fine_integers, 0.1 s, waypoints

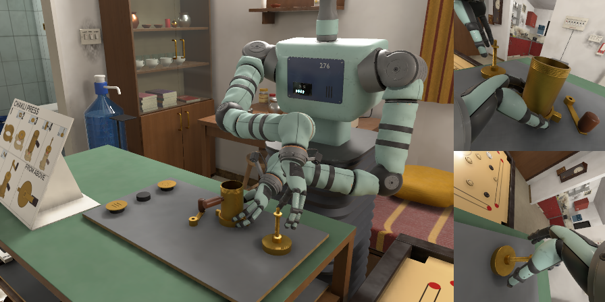R 505 162 92, 29 -21 -93, 69 72 5, 79, tips 13 -7 104, 20 85 106, 6 85 106. L 484 3 29, 66 -55 -51, -64 -77 -1, 60, tips 14 -1 106, 21 -72 106, 5 -76 105. Base. Camera 1152 537 494, -73 -61 -32, -64 77 -1
50506,16150,9181,10449,25830,-1198,7928,1304,-691,10436,2049,8516,10551,579,8478,10570,48449,335,2882,23240,-8507,13233,5990,1425,-138,10606,2118,-7152,10592,501,-7622,10530,0,0,0

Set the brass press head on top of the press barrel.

50434,16765,7535,11078,25372,-1915,7902,1306,-728,10473,2047,8514,10551,578,8489,10570,48464,410,2707,23287,-8564,13064,4505,1727,-3649,10294,1697,-5710,10483,536,-5667,10125,7,46,-1
